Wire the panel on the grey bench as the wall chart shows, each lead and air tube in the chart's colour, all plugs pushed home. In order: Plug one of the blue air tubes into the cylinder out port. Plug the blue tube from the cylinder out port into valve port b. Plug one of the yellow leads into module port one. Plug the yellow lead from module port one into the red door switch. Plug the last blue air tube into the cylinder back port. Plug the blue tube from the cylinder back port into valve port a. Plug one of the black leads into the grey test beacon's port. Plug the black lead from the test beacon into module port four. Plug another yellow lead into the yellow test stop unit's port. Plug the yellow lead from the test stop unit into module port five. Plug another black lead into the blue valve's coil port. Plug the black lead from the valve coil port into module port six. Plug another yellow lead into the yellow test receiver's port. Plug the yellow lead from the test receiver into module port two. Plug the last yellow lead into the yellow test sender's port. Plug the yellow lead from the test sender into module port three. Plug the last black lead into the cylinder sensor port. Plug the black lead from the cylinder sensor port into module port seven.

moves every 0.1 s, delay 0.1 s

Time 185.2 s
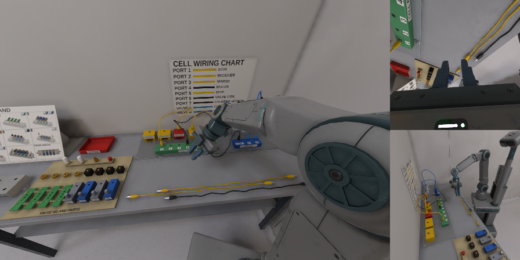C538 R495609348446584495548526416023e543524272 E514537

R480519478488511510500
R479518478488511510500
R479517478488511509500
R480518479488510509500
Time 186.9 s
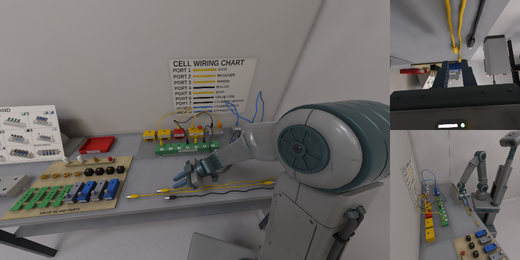C538 R477630330420559491511500401023e542526283 E514537

R473513497500499501500
R474514497
R478514498
R487512499
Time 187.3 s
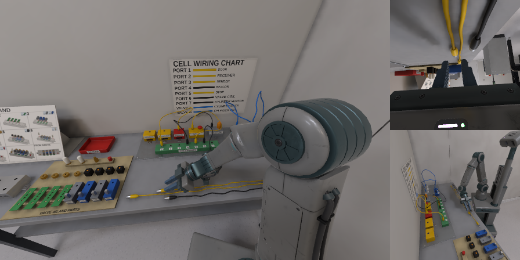C538 R467635328419559490512500401023e539529290 E514537

R494510499
R499507500
R500505501
R500502504
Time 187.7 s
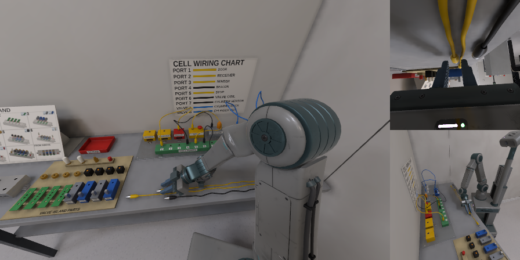C538 R463640328419558490512500401023e537531294 E514537

R500500505
R500500505
R500501505
R500503504
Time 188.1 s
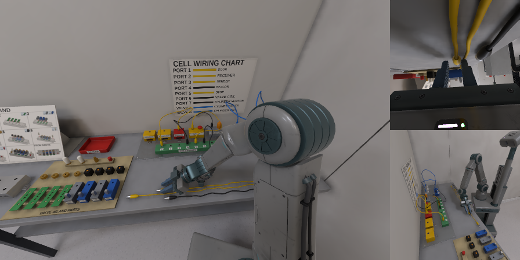C538 R463640330419558491512500401023e537532296 E514537

R500505502
hold
hold
hold
